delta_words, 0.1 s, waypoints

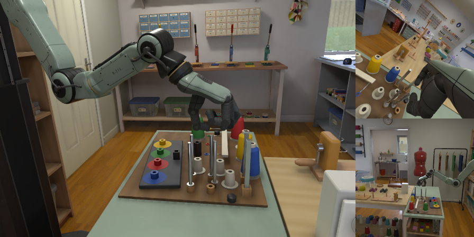R 88 243 616, 8 100 -2, 97 -8 -22, 13, tips 22 33 129, 23 77 131, 8 53 89, -13 48 80. Camera 1282, -1 31 95, 100 4 0

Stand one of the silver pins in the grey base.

R up 1 close 3t500503500i500500500m500500500r500500500
